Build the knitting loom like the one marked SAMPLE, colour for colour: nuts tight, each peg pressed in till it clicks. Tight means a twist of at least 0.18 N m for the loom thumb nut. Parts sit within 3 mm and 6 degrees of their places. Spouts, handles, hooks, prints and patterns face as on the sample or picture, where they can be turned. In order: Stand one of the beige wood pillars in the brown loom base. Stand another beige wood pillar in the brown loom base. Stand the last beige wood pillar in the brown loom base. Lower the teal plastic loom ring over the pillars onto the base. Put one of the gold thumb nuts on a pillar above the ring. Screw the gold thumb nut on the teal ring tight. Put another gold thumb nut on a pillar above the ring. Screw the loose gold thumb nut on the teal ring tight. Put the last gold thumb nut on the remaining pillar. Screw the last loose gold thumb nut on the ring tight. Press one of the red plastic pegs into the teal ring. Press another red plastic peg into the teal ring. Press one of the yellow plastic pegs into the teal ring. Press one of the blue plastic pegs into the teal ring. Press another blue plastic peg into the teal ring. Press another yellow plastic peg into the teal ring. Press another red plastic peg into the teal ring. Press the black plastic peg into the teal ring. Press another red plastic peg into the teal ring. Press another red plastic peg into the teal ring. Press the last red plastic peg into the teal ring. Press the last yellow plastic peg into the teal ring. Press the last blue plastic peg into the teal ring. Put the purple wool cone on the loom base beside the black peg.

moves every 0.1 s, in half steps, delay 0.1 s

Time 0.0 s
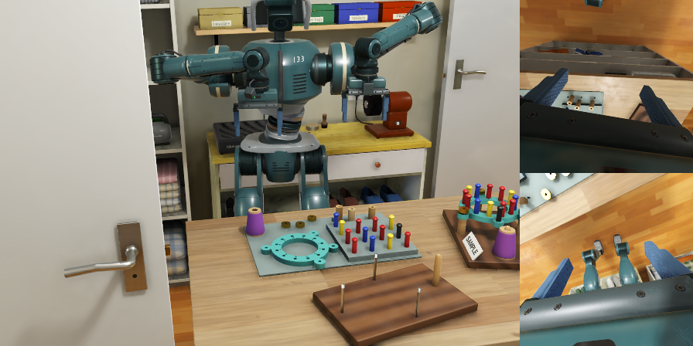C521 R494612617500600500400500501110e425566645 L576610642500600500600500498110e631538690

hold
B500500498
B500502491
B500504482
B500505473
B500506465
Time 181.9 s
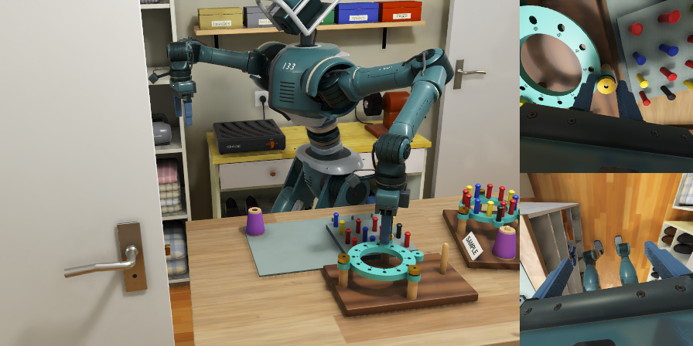C521 R433612663500600500460500592110e431566738 L568648522502600500528499596032e604559579

L500500500
hold
hold
hold
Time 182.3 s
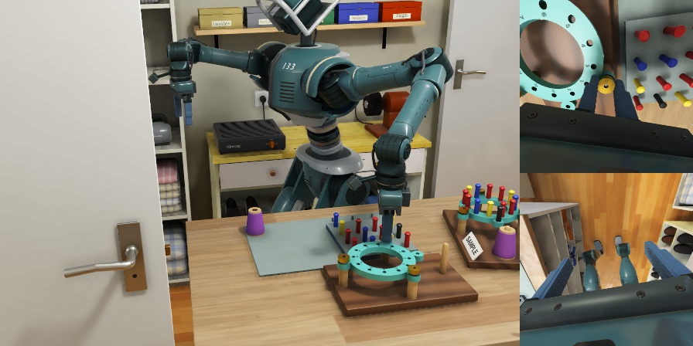C521 R433612663500600500460500592110e431566738 L568648522502600500518499598024e603559579

L500502500500522500500
L500504500500554500500
L500506500500578500500
L500506498500584500500e506514500
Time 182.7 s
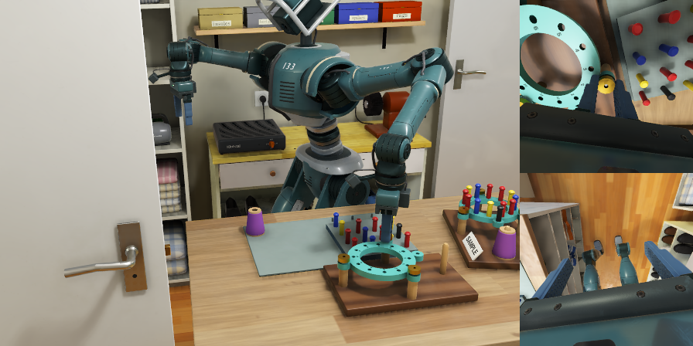C521 R433612663500600500460500592110e431566738 L568648522502600500542499591023e604559579

L500508498500564500500
L500508498500532500500
hold
hold
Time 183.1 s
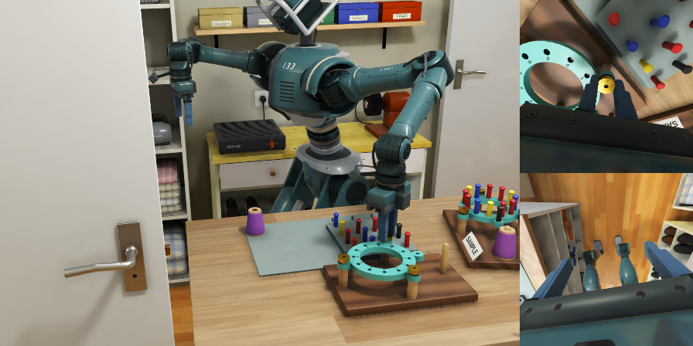C521 R433612663500600500460500592110e431566738 L568648522502600500571498570023e605561579

L500508498500506500500
L500508498500526500500
L500508498500544500500
L500506498500536500500
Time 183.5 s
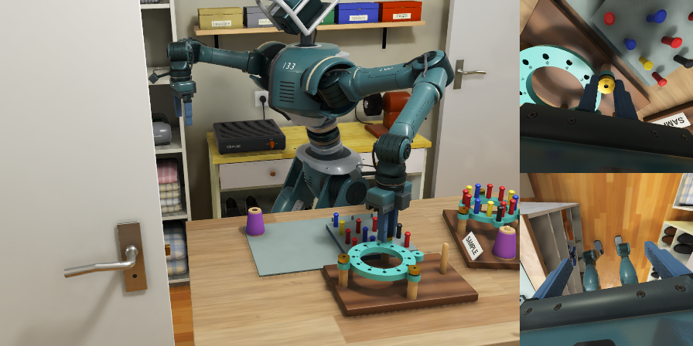C521 R433612663500600500460500592110e431566738 L568648522502600500578498562023e605561579

hold
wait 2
L498504498
L498502498500502500510
hold
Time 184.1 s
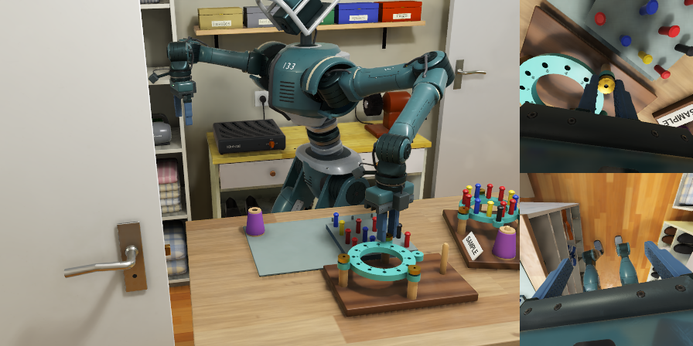C521 R433612663500600500460500592110e431566738 L568648522502600500585498553023e605561579

hold
hold
L502496500
L500482500
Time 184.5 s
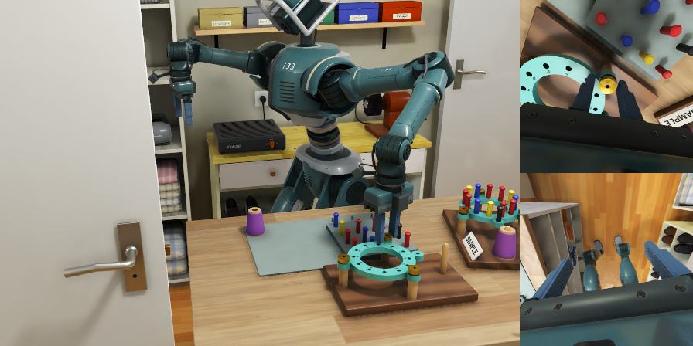C521 R433612663500600500460500592110e431566738 L568648522502600500585498553033e605561579

L498468502
L488466512500488500500
L476474520500474500500e504492508
L466492526500466500500e502496504
